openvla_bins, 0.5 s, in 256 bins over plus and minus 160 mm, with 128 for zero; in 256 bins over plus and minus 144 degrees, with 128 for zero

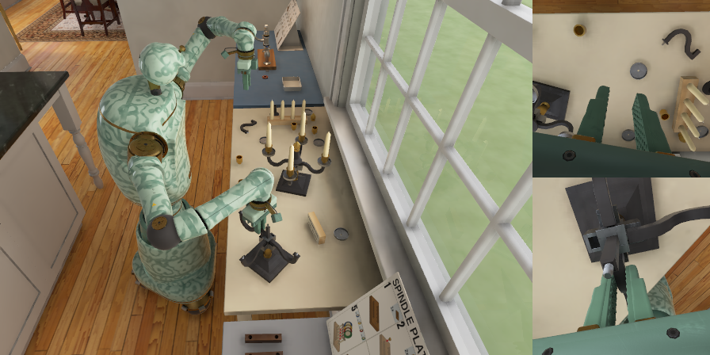R -21 165 1113, -2 73 69, -65 52 -56, 12. L -82 -392 1442, -1 74 67, 19 -66 73, 26. Base. Camera 1023, 0 -74 -68

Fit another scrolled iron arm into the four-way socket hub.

128 135 135 128 128 128 0 128 128 128 128 128 128 61 128 128 128
